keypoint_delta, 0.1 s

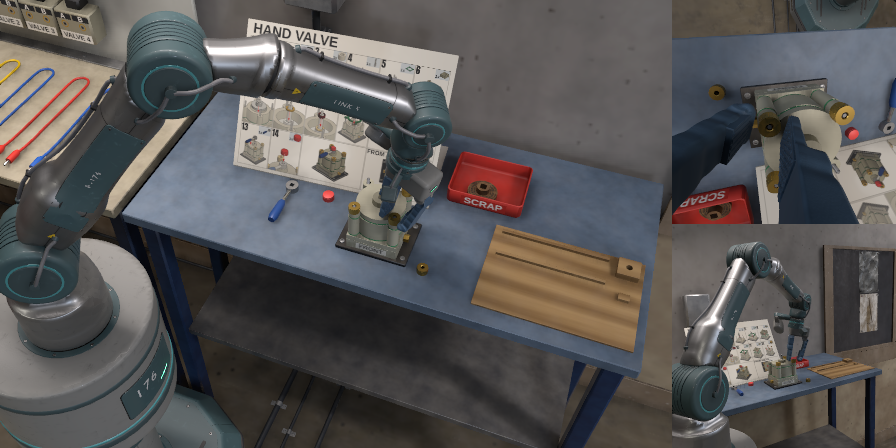R 88 936 871, -15 98 14, -73 -20 66, 29. Base. Camera 1055, -1 75 67, 100 1 0

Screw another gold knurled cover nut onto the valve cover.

R505501506497500498475499454 B500500500
